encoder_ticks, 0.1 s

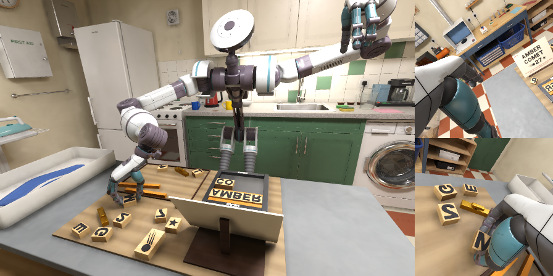R joints 94 44 -81 98 36 -95 103, 799 -268 857, 2 -2 -100, 64 -77 3, 40, tips 21 28 153, 30 87 155, 5 88 154. L joints 42 105 18 117 101 -80 32, 535 451 1346, 0 0 -100, -100 0 0, 119, tips 21 14 152, 30 -130 154, 6 -130 154. Torso joints 448. Base. Camera 1287 230 1288, -90 -31 -32, -31 95 -5
3118,2552,1132,3165,2455,970,3220,40,21,28,153,30,87,155,5,88,154,2521,3243,2258,3384,3194,1134,2408,119,21,14,152,30,-130,154,6,-130,154,448,0,0,2048

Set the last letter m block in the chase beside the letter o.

3122,2553,1136,3170,2459,963,3217,25,22,45,150,30,76,152,6,83,153,2522,3243,2258,3384,3194,1134,2408,119,21,14,152,30,-130,154,6,-130,154,448,0,0,2048
